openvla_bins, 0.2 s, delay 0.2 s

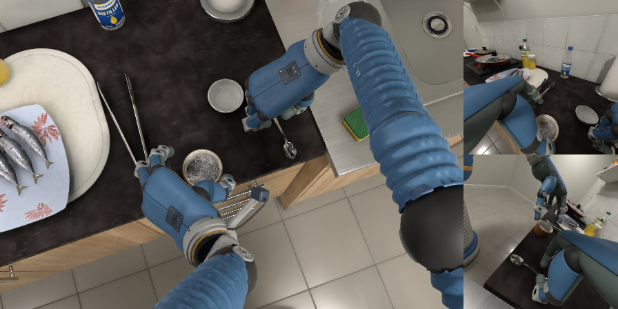R 102 -85 1031, -1 26 97, -93 36 -10, 9, tips 30 50 176, 32 101 178, 11 70 120, -19 65 107. L -77 34 919, 18 -26 95, 94 34 -8, 112, tips 27 -6 198, 42 -144 200, 11 -144 199, -19 -64 107. Camera 1898, 1 -25 -97

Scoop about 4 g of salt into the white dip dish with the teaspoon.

128 129 131 128 128 128 15 128 128 128 128 128 128 128 128 128 128 128 128 128 128 128 128 128 128 185 128 128 128 128 128 128 128 128 128 128 128 128
